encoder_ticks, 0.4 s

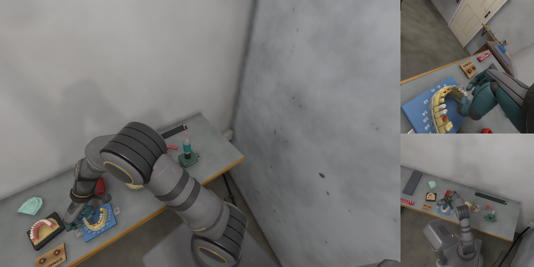R joints -26 34 1 104 55 43 -112, 394 291 37, -1 0 -100, -13 99 0, 8, tips 14 24 90, 15 54 91, 6 36 62. Torso joints 536. Base. Head -39 48. Camera 1 109 688, 52 -43 -74, -63 -78 0
1747,2438,2061,3231,2675,2534,774,8,14,24,90,15,54,91,6,36,62,536,0,0,2048,1603,2589

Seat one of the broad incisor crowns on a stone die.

1762,2395,2040,3229,2648,2568,796,9,14,24,90,15,54,91,6,36,62,536,0,0,2048,1604,2589
